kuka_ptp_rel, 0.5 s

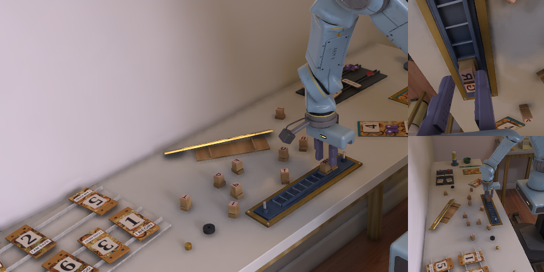R joints -43 39 -39 126 39 36 46, 455 83 54, 0 -1 -100, 100 1 0, 27. Torso joints 499. Camera -297 951 788, 70 -51 -50, -63 -77 -11

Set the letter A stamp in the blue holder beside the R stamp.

PTP_REL {A1 16.77, A2 -2.42, A3 10.89, A4 -5.01, A5 -14.09, A6 -1.56, A7 -32.24}
